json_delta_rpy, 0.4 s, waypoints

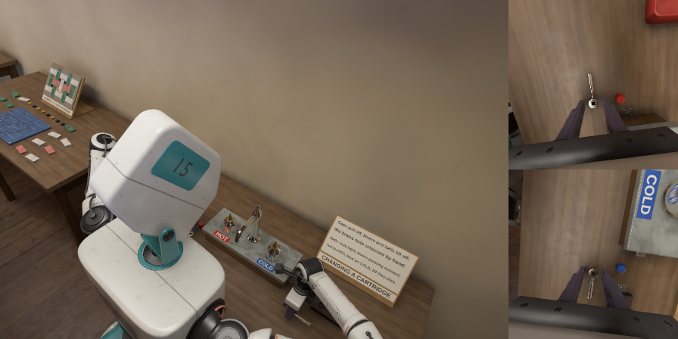R 352 -256 866, 0 4 -100, 100 7 0, 42. L 342 235 866, 0 -3 -100, 100 7 0, 42. Base. Camera -149 -398 1886, 62 44 -65, 63 -77 7

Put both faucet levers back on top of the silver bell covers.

{"right": {"position": {"x": 0.1, "y": -0.1, "z": -9.8}, "rotation": {"roll": 0.0, "pitch": -0.1, "yaw": 0.0}}, "left": {"position": {"x": 0.0, "y": 0.3, "z": -10.3}, "rotation": {"roll": 0.0, "pitch": -0.1, "yaw": 0.0}}}
